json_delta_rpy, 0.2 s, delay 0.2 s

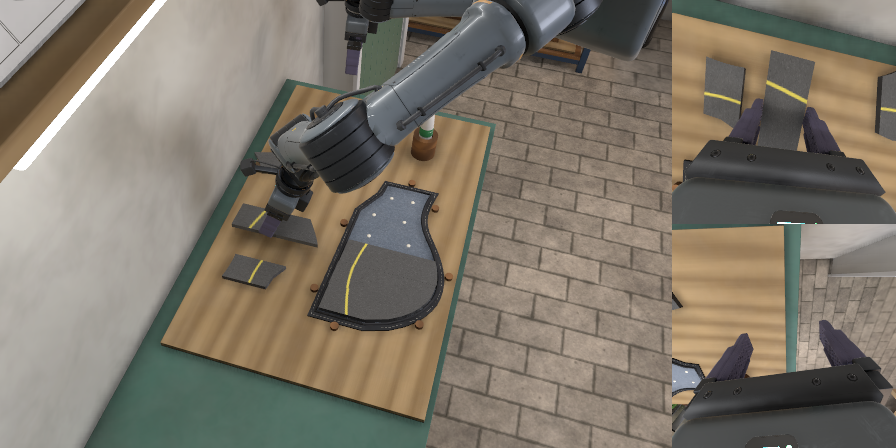R 503 -91 136, 4 3 -100, 40 -92 -2, 94. L 415 385 75, 33 9 -94, 26 -97 0, 57. Base. Camera -109 1064 1111, 31 -55 -78, -86 -51 3

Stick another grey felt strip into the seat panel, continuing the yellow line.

{"left": {"position": {"x": -39.0, "y": -21.8, "z": 0.3}, "rotation": {"roll": 0.1, "pitch": 0.0, "yaw": -0.2}, "grip": 0.50}}
